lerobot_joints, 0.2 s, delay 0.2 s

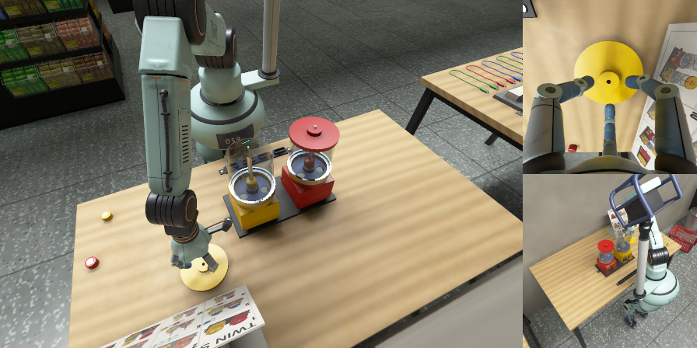R joints 26 47 92 6 36 0, 475 -246 63, 0 0 -100, 86 -51 0, 52, tips 0 -34 146, 29 17 146, -30 17 146. Torso joints 291. Base. Camera 793 -185 718, -61 24 -76, 39 92 -3
{"j1.pos": 26.4, "j2.pos": 46.7, "j3.pos": 91.7, "j4.pos": 5.8, "j5.pos": 35.5, "j6.pos": -0.5, "grip.pos": 37, "thumb_x.pos": 0.0, "thumb_y.pos": -34.1, "thumb_z.pos": 146.0, "index_x.pos": 29.4, "index_y.pos": 16.8, "index_z.pos": 146.2, "middle_x.pos": -29.5, "middle_y.pos": 17.2, "middle_z.pos": 146.4, "t1.pos": 290.8, "forward.pos": 0.0, "left.pos": 0.0, "turn_left.pos": 0.0}

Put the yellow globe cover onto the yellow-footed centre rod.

{"j1.pos": 26.4, "j2.pos": 50.2, "j3.pos": 91.1, "j4.pos": 6.2, "j5.pos": 32.6, "j6.pos": -1.0, "grip.pos": 37, "thumb_x.pos": 0.0, "thumb_y.pos": -33.7, "thumb_z.pos": 145.9, "index_x.pos": 29.4, "index_y.pos": 17.0, "index_z.pos": 146.1, "middle_x.pos": -29.6, "middle_y.pos": 17.3, "middle_z.pos": 146.3, "t1.pos": 290.7, "forward.pos": 0.1, "left.pos": 0.0, "turn_left.pos": 0.0}
